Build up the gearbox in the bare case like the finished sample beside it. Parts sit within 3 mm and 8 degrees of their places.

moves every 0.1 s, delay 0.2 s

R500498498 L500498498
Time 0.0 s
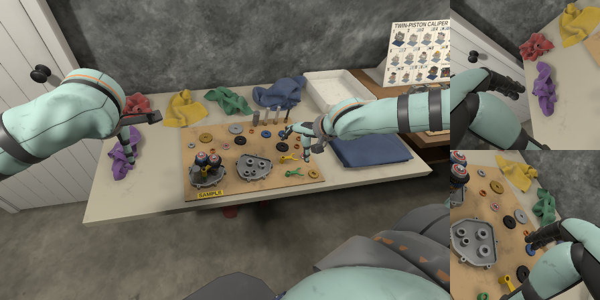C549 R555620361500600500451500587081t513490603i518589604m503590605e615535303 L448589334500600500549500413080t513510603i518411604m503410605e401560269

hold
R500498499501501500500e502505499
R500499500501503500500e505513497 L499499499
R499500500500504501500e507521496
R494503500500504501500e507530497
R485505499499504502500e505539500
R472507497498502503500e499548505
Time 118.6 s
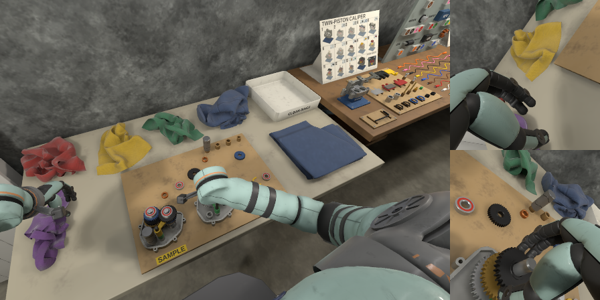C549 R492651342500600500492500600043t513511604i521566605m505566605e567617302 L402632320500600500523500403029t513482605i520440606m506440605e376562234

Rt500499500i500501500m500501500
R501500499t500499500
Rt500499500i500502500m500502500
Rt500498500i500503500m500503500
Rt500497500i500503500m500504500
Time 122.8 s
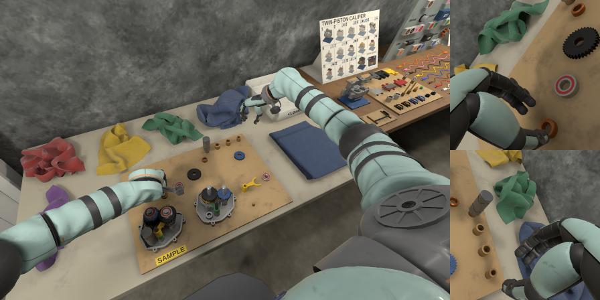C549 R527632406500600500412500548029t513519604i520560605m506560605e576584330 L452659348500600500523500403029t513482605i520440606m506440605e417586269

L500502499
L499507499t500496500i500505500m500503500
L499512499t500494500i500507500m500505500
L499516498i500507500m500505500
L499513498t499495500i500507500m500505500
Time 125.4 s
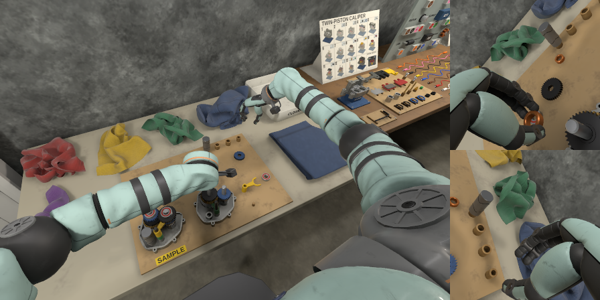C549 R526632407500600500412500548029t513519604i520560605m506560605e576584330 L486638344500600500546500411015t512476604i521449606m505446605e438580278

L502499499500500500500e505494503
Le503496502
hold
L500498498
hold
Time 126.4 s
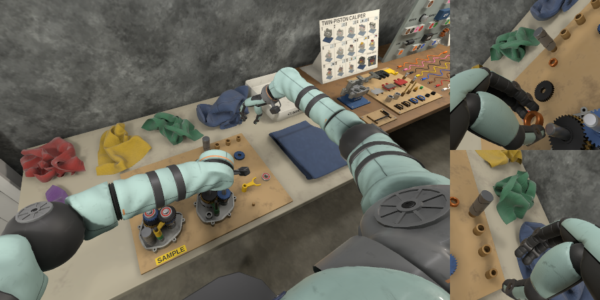C549 R526632406500600500412500548029t513519604i520560605m506560605e576584330 L490638343500600500548500412015t512476604i521449606m505446605e442577280

L501506497
L500508498
L499514499
L499519499
L500517498
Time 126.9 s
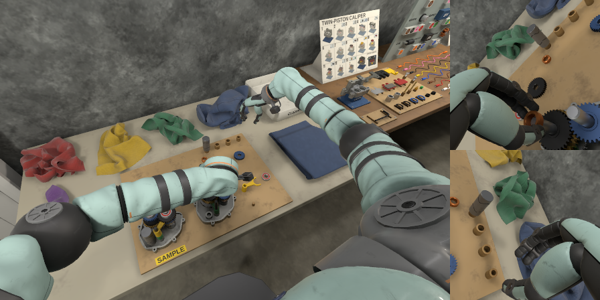C549 R526632406500600500412500548029t513519604i520560605m506560605e576584330 L492643342500600500548500412015t512476604i521449606m505446605e444579279

L500513498t502491498i499506498m500504498
L500507498t501497499i500502499m500502499
Lt500501500i500499500m500499500
L499500499t500501500i500498500m500498500
Lt500501500i500498500m500498500
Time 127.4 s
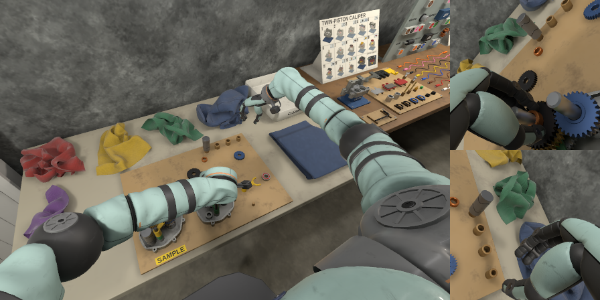C549 R526632407500600500412500548029t513519604i520560605m506560605e576584330 L492650342500600500548500412017t513477604i521449606m505446605e446582278

Lt500502500i500497500m500497500
L500499498t500504500i500495500m500496500
Li500495500m500498500
Lt500504500i500495501
Lt500504500
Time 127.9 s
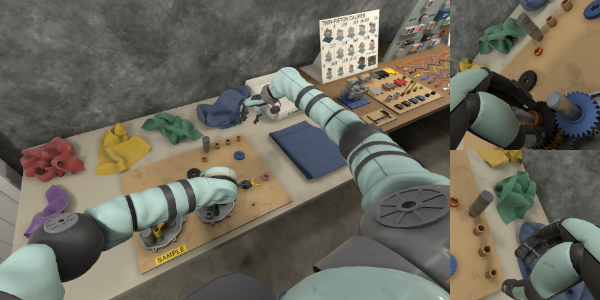C549 R526632407500600500412500548029t513519604i520560605m506560605e576584331 L492651342500600500548500412023t513479604i521445605m505442605e446582278

Li500497501
R496494497 L499494499
R490491494 L499487499t500503500i500493500m500498500
R477492489 L499477499t500505500i499491499m500494500
R464494483 L499471498t500503500i500494499e492485506
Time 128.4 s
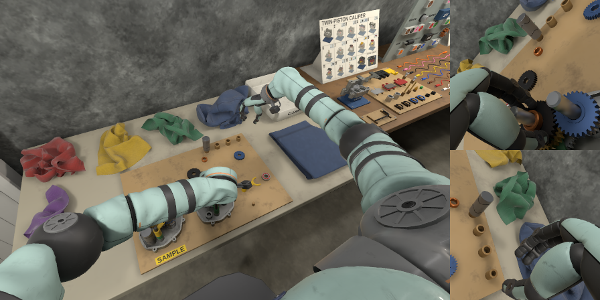C549 R525631406500600500412500548029t513519604i520560605m506560605e576583330 L492649342500600500548500412029t512483604i521441606m505441605e445581278

R456500480 L492473497i500498499
R452507478 L481479497500502500500i500501500e478485504
R453513479 L468484498500504500500e466485501
R455519480 L457486497500504500500e457487496
R459528481 L451487496500505500500
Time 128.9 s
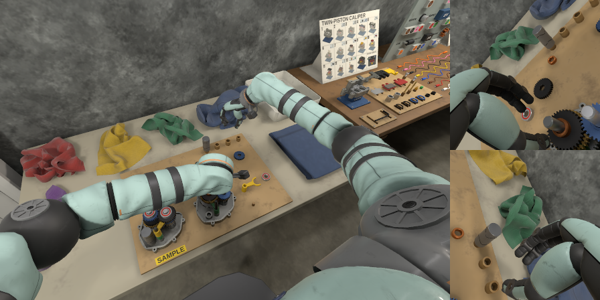C549 R503633397500600500412500548029t513519604i520560605m506560605e569588331 L486637342500600500546500411038t512486604i520435605m505436605e433574280

R465534484 L450488496499507500500
R475538487 L450491496499507500500
R485538491 L450492497500507500500
R492529495 L450493497500507500500e462489479
R497517497 L450495496500507500500e465489478
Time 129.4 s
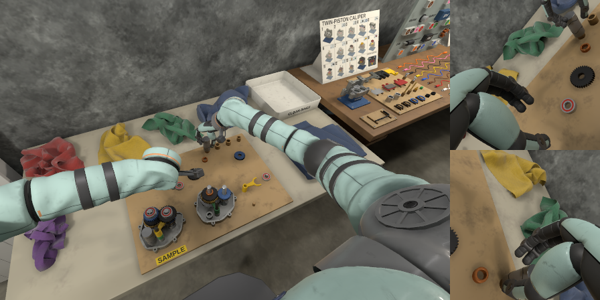C549 R485651389500600499412501548029t513519604i520560605m506560605e556597327 L459631341500600500535500406038t512486604i520436605m505436605e408568272

R500507498 L453497496500506501500
R501502499 L457500496500504501500
R500499499 L471502498500503500500
L485504498
L493503499
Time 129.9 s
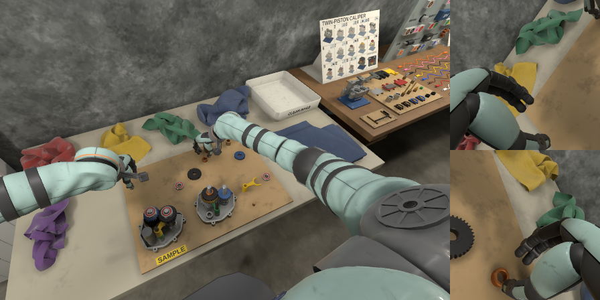C549 R484659388500600500412500548029t513519604i520560605m506560605e553598326 L434630339500600500524501403038t512486604i520436605m505436605e393564261

L498501499
hold
L500499499
hold
hold
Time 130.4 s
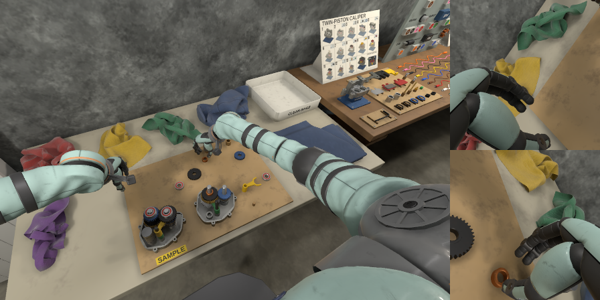C549 R484659388500600500412500548029t513519604i520560605m506560605e553598326 L431632339500600500524500403038t512486604i520436605m505436605e393565260

hold
hold
R501499499
L501498499
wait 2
R500502499
R500506499t500503500i500498500m500498500
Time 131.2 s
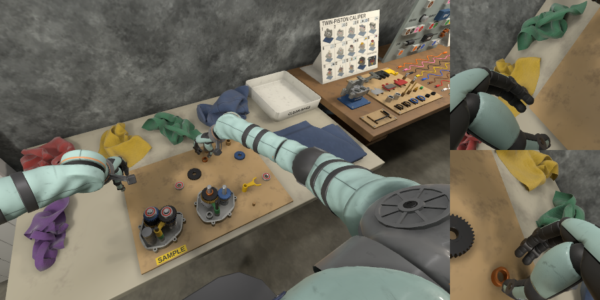C549 R484659388500600500412500548029t513519604i520560605m506560605e553598326 L431632339500600500524500403038t512486604i520436605m505436605e393565260

R500511498t500505500i500495500m500495500
R500515498
R500512499t500504500i500495500m500495500
R500507499t500504500i500495500m500495500
R500503498t500499500i500495500m500498500
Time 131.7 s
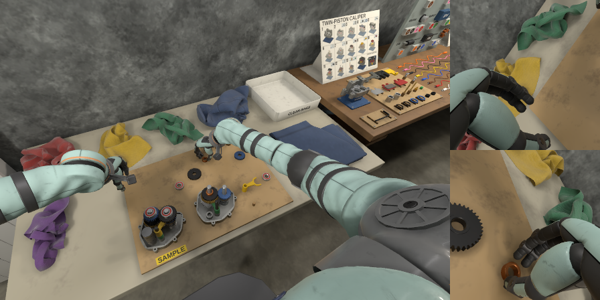C549 R484666388500600500412500548019t513523604i520555605m506555605e549600325 L431632339500600500524500403038t512486604i520436605m505436605e393565260

R500500498t500503499i500499499
Rt501508498i499499499m500498499
Rt502513497i499497499m500496498
Rt501513497i499496499m500495498
Ri499494499m499494498
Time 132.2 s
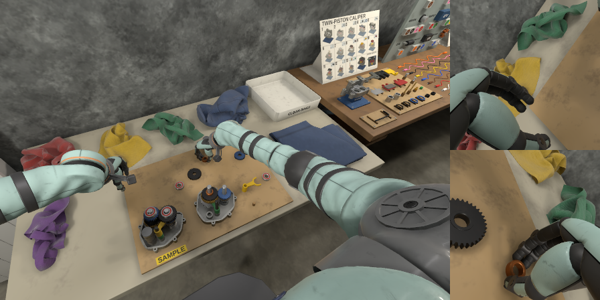C549 R484667389500600500412500548017t513524604i520554605m506554605e549600325 L431632340500600500524500403038t512486604i520436605m505436605e393565260

R500498499
R500493498
R501486497m500494498
R506478489500504500500
R511473478500509500500
R513472470500513500500
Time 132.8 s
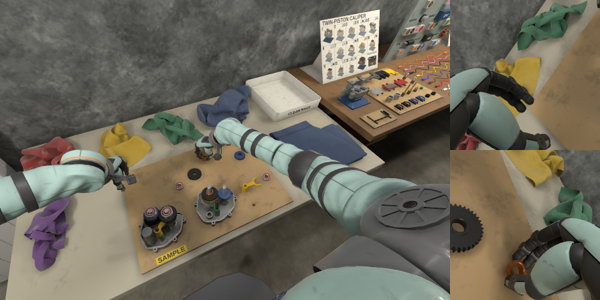C549 R485662386500600500414501550017t513525604i520553606m505554605e555600325 L431632339500600500524500403038t512486604i520436605m505436605e393565260

R515473466500516500500e534510483
R515475466500517500500
R514478468499518500500
R512480469499518500500
R512481470500518500500
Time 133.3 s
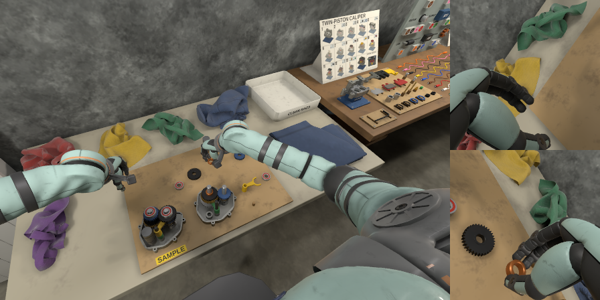C549 R493648370500600500432500573017t513525604i520553606m505554605e573605316 L431632340500600500524500403038t512486604i520436605m505436605e393565260

R513481470500518500500
R514482468499518500500
R515484466499517499500
R515486467500516499500
R511492476500512499500
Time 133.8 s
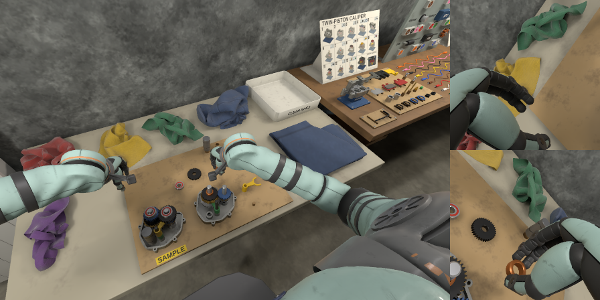C549 R500639353500600500460500592017t513525604i520553606m505554605e578612305 L431632340500600500524500403038t512486604i520436605m505436605e393565260

R506498485500506499500
R503500492
R502500496500501500500
R501500498499501500500
hold
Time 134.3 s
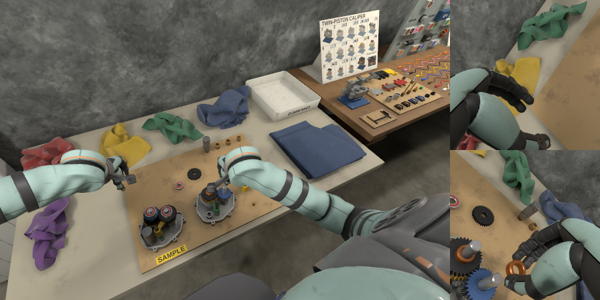C549 R504637345500600500472500596017t513525604i520553606m505554605e578615298 L431632340500600500524500403038t512486604i520436605m505436605e393565260

hold
R498500494
R497502491
R498504493
R499505496
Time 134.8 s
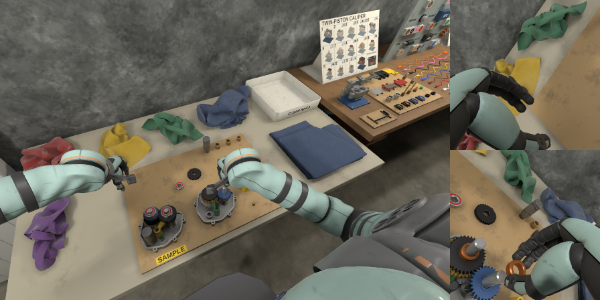C549 R504638344500600499472501596017t513525604i520553606m505554605e577616297 L431632340500600500524500403038t512486604i520436605m505436605e393565260

R500506498
R500508498
R500514498
R501519499
R501518499t499511497i499494498
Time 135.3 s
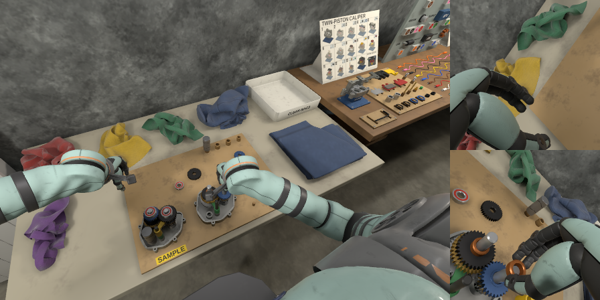C549 R503644343500600499472501596017t513525604i520553606m505554605e578617296 L431632340500600500524500403038t512486604i520436605m505436605e393565260

R500513499t499509497i500495498m500496498
R500507499t500503499i500498499m500498499
Rt501500500i500501500m500501500
Rt501499500i500502500
Rt501498500i500503500m500502500
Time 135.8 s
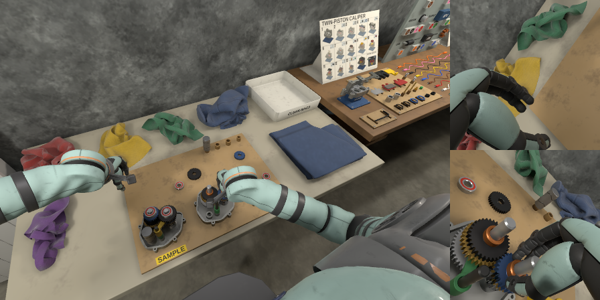C549 R503651343500600499472501596018t512523604i520553605m505554605e580617295 L431632340500600500524500403038t512486604i520436605m505436605e393565260

Rt501498500i500503500m500503500
R500499499t501497500i499504500m500504500
Rt500498500i499504501m500504500
Rt500499500
hold
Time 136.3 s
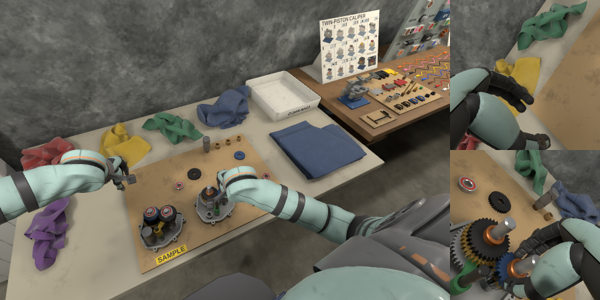C549 R503651343500600499472501596025t513520604i519558605m505558605e580617295 L431632340500600500524500403038t512486604i520436605m505436605e393565260

R500500499i500502500m500499500
hold
hold
Ri501501500
hold
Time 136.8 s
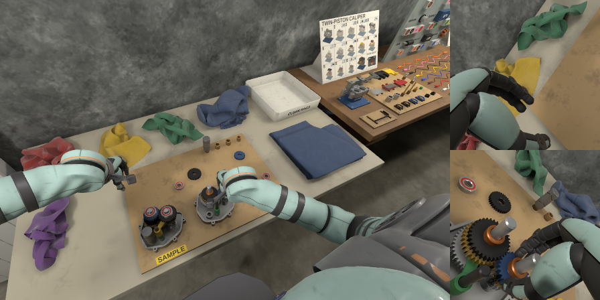C549 R503651343500600499472501596026t513520604i519559605m505559605e580617295 L431632340500600500524500403038t512486604i520436605m505436605e393565261

R500496499
R500490499
R500481500t500503500i500499500m500499500e498498505
R500472499t500507498i500496499m500497499e496498506
R503474501500497500500t500502500i500498500m500499500e501496507
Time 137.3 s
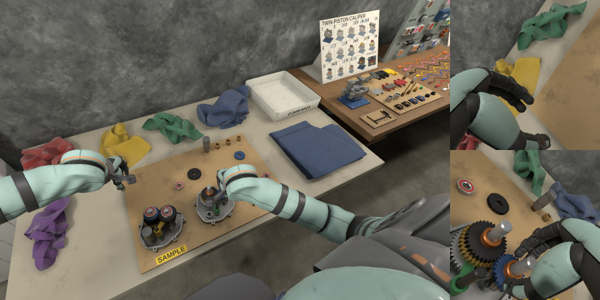C549 R503647343500600499472501596026t513521604i520559605m505558605e579616295 L431632340500600500524500403038t512486604i520436605m505436605e393565260

R509486505500492500500t500498500e514489510
R513496508500487500500m500501501
R514503508500484500500
R513507508500483500500
R512508508500482500500
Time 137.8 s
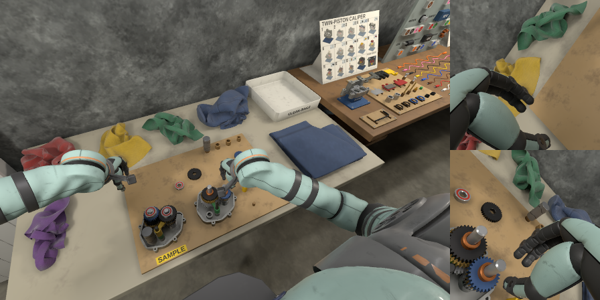C549 R508641346500600499455501589024t513521604i520557605m505558605e588610300 L431632340500600500524500403038t512486604i520436605m505436605e393565260

R512508507500482500500
R511508507500483500500
R511510507500483500500
R512512507500483501500
R513514507500483501500
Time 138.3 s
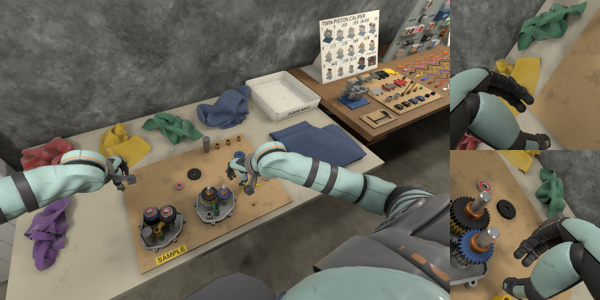C549 R514647351501600499428501569024t513521604i520557605m505558605e598598304 L431632340500600500524500403038t512486604i520436605m505436605e393565260

R514517509500483500500
R512517508501487500500
R507512504501493500500
R503508501500496500500
R501504499
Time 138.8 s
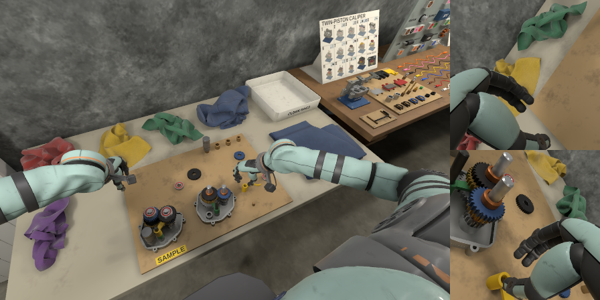C549 R521656355500600500413500548024t513521604i520557605m505558605e601592307 L431632340500600500524500403038t512486604i520436605m505436605e392565260

R500500499
hold
hold
R500502498500499500500
R499506498t500502500i500497500m500497500
R499511498t500504500i500495500m500495500
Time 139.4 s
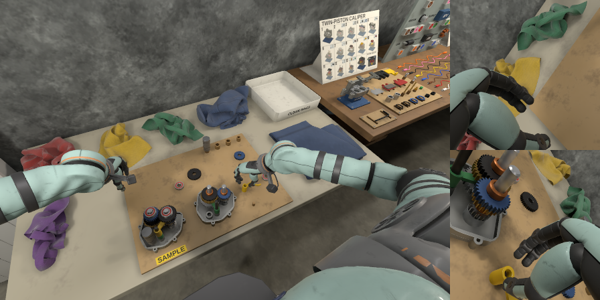C549 R521658355500600500412500547024t513521604i520557605m505558605e601592308 L431632340500600500524500403038t512486604i520436605m505436605e393565260

R499514498i500495500m500495500
R500512499t500504501i500494500m500494500
R500507499i500494500m500494500
R499503499t500504500i500494500m500494500
Ri500498499m500499499
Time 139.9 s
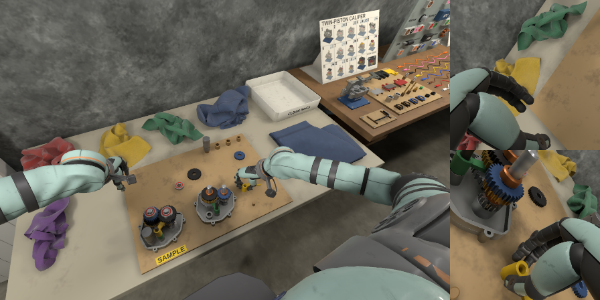C549 R521665355500600499411500546014t513525605i520551606m505551606e599596307 L431632340500600500524500403038t512486604i520436605m505436605e393565260

R500499498t500509497i499498498m500498498
Rt501514495i499497498m500496497
Ri499495498
Ri499493498m500493497
hold
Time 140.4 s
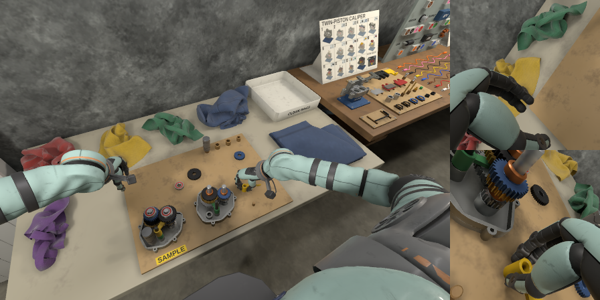C549 R521665355500600500411500546011t513527604i520550605m505550605e598596307 L431632340500600500524500403038t512486604i520436605m505436605e393565260

hold
R500492499i498494498
R499484499500499500500
R497472497
R495461495501497500500
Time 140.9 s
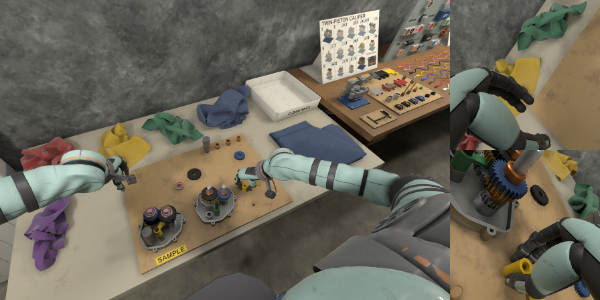C549 R521663355500600499411500546011t513526604i520549605m506550605e599594307 L431632340500600500524500403038t512486604i520436605m505436605e393565260

R489456489500493500500
R483457484500490500500
R480466481500486500500
R479475480499484500500
R479482480499483500500
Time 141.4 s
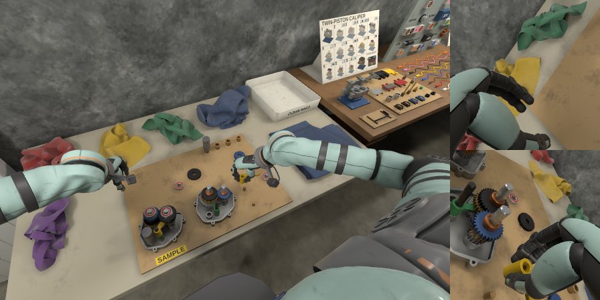C549 R515643350500600501406500535011t513526604i520549605m506550605e602584313 L431632340500600500524500403038t512486604i520436605m505436605e392565260

R480488481500482500500
R480492481500482500500
R479495480500483500500
R477499479500484500500
R477503479500485500500
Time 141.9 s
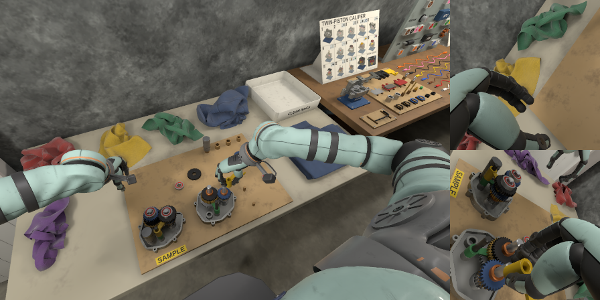C549 R504636340500600500400500502011t513526604i520549605m506550605e595583320 L431632340500600500524500403038t512486604i520436605m505436605e393565260

R484505484500490500500
R492506491500495500500e491511499
R497504496
R499501498
hold
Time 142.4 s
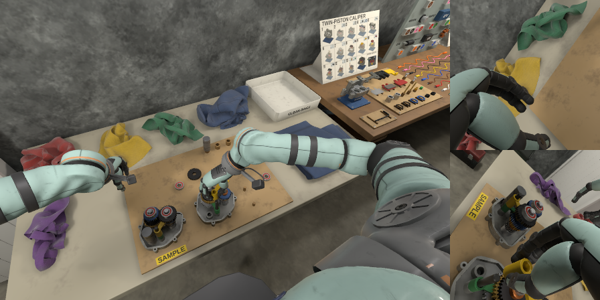C549 R496639332501600500402501482011t513526604i520549605m506550605e589589321 L431632340500600500524500403038t512486604i520436605m505436605e393565260

R499499498
hold
R500498499500499500500
R500498499
R500498499500500500500
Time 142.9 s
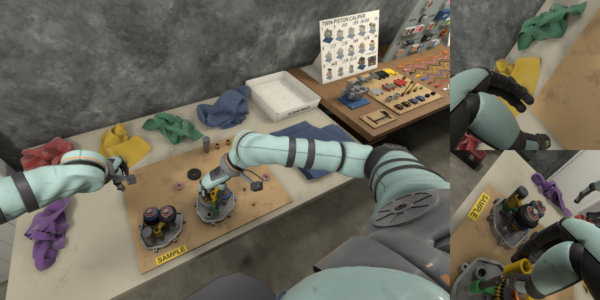C549 R496640332500600500402501482011t513526604i520549605m506550605e588589321 L431632340500600500524500403038t512486604i520436605m505436605e393565260

hold
R503500499500499500500
R505503499500497500500
R504504499
R502504499500499500500
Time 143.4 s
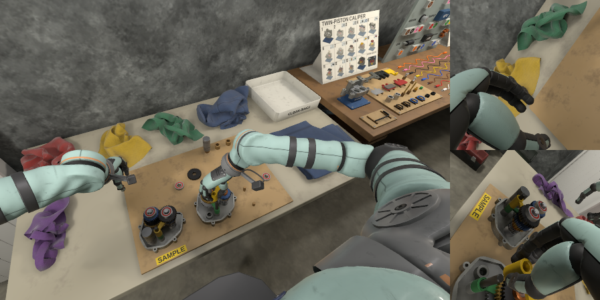C549 R497640332500600500402500480011t513526604i520549605m506550605e589589321 L431632340500600500524500403038t512486604i520436605m505436605e393565260

R501506499
R500508499
R500508498
R500508498
R500509498
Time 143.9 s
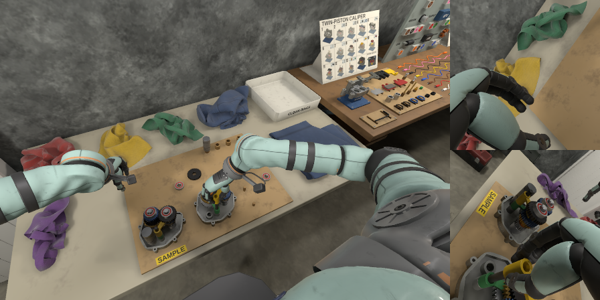C549 R497645332500600500402500479011t513526604i520549605m506550605e589591320 L431632340500600500524500403038t512486604i520436605m505436605e393565260

R501510497
R501508497
R500506498
hold
hold
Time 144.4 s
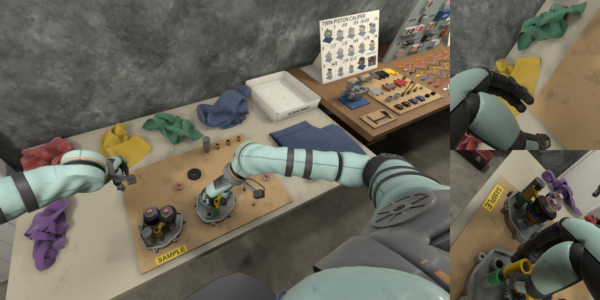C549 R498651332500600500402500479011t513526604i520549605m506550605e588594318 L431632340500600500524500403038t512486604i520436605m505436605e393565260

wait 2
R500499499
R500501499
R500503499500499500500
R500503499
R500503499
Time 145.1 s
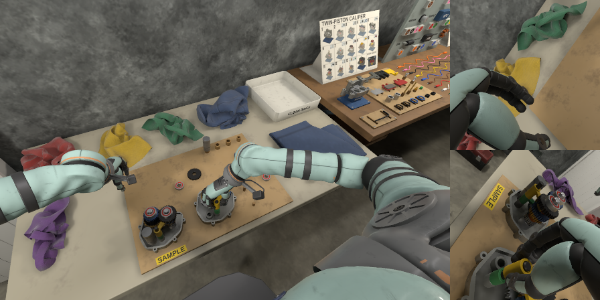C549 R498652332500600500402500479011t513526604i520549605m506550605e588594318 L431632340500600500524500403038t512486604i520436605m505436605e393565260

R500504498
R500503498t501509498i500496499m499495498
R500501499t500503499i500499499m500498499
Rt500499500i500501500m500501500
Rt500499500m500502500
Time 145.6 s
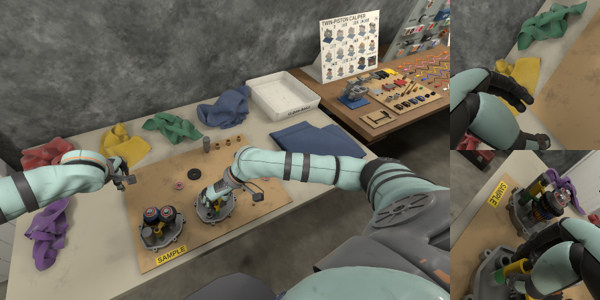C549 R498654332500600500402500478011t513526604i520549605m505550605e587595317 L431632340500600500524500403038t512486604i520436605m505436605e393565260

Rt500498500i499502500m500502500 L500499499
Rt500498500i500503500m500503500
Rt500497500i500504500m500503500
Rt500498500m500503500
Rt500499500i500503500m500503500
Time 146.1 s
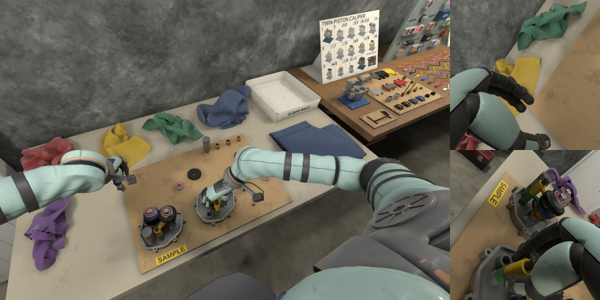C549 R498654332500600500402500478017t513523604i520552605m505553605e587595317 L431632340500600500524500403038t512486604i520436605m505436605e393565260

hold
Ri500502500
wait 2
R500493498
R500485498t500497500i500503500m500503500
R499475499t500492500i500509500m500509500
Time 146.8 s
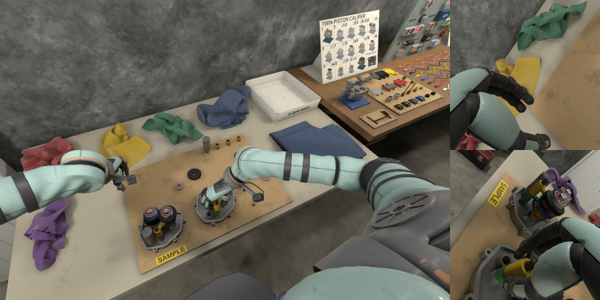C549 R498654331500600500402500478023t513522604i520557605m505556605e588595317 L431632340500600500524500403038t512486604i520436605m505436605e393565260

R500467501t500488500i500512500m500512500
R503469509500502500500
R507476519500505500500
R510486531500509500500t500498500
R514496540500513500500
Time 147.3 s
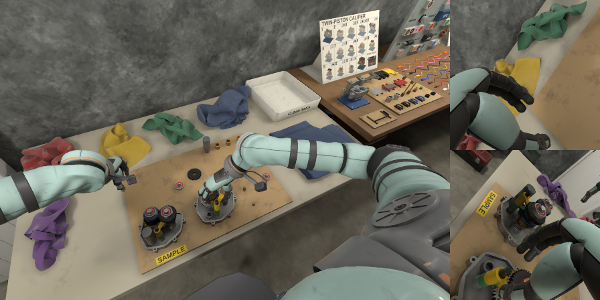C549 R499640335500600500402500480045t513511604i520568605m505568605e591586322 L431632340500600500524500403038t512486604i520436605m505436605e393565260

R515502544500515500500
R515507544501516500500
R514510542501517500500e496507499
R514512540501517500500
R514514540501517500500
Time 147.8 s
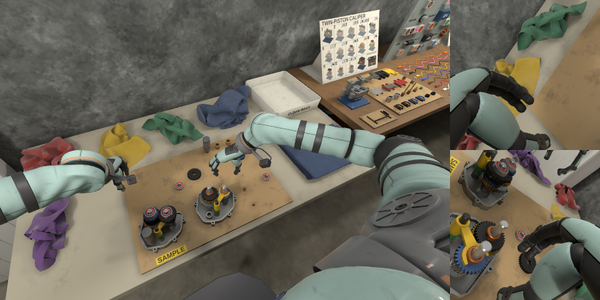C549 R506641358500600499400500507047t513510604i520569605m505569605e591585322 L431632340500600500524500403038t512486604i520436605m505436605e393565260

R514516541501516499500
R513518541501515499500
R513520540501514500500
R512520536501512500500
R510519531501509499500
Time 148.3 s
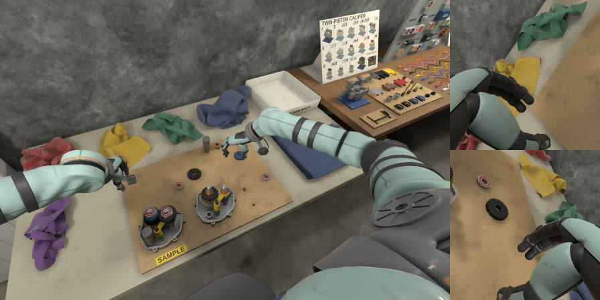C549 R514650381500600499407500536047t513510604i520569605m505569605e584590324 L431632340500600500524500403038t512486604i520436605m505436605e393565260

R506515519501506499500
R503510508
R501504502
R500501500501501500500
hold
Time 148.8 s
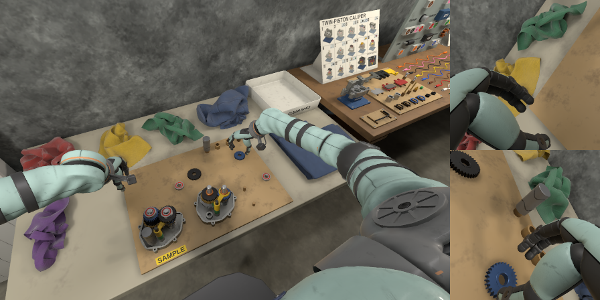C549 R518659393500600499412501547047t513510604i520569605m505569605e576593325 L431632339500600500524500403038t512486604i520436605m505436605e393565260

hold
hold
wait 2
R499497498
hold
hold
